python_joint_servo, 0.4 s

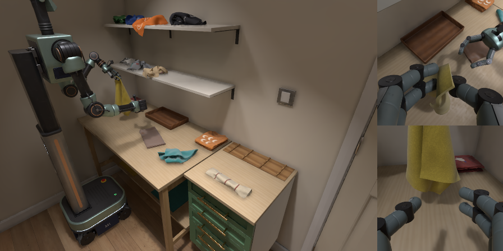R joints 1 9 82 80 -79 -7, 458 -80 183, 17 92 -34, 98 -16 6, 51, tips 0 -34 146, 12 33 147, -12 34 147. L joints 3 -6 132 29 -104 56, 461 95 363, 43 -55 -72, -75 -66 6, 0, tips 0 8 143, 12 -10 145, -12 -7 144. Torso joints 878. Base. Camera -255 -1495 816, 60 65 -48, 72 -69 -3
right.servo_j([0.018, 0.149, 1.430, 1.391, -1.374, -0.124])
right.gripper.move(0.051)
right.move_thumb(0.000, -0.034, 0.146)
right.move_index(0.012, 0.033, 0.147)
right.move_middle(-0.012, 0.034, 0.147)
left.servo_j([0.048, -0.108, 2.312, 0.502, -1.819, 0.982])
left.gripper.move(0.000)
left.move_thumb(0.000, 0.008, 0.143)
left.move_index(0.012, -0.010, 0.145)
left.move_middle(-0.012, -0.007, 0.144)
torso.move(0.878)
base.move(0.000, 0.000, 0.000)

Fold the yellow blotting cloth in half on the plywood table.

right.servo_j([0.019, 0.134, 1.415, 1.397, -1.363, -0.142])
right.gripper.move(0.050)
left.servo_j([0.034, -0.107, 2.312, 0.540, -1.794, 1.176])
left.move_thumb(0.000, -0.011, 0.132)
left.move_index(0.012, 0.007, 0.138)
left.move_middle(-0.012, 0.007, 0.137)
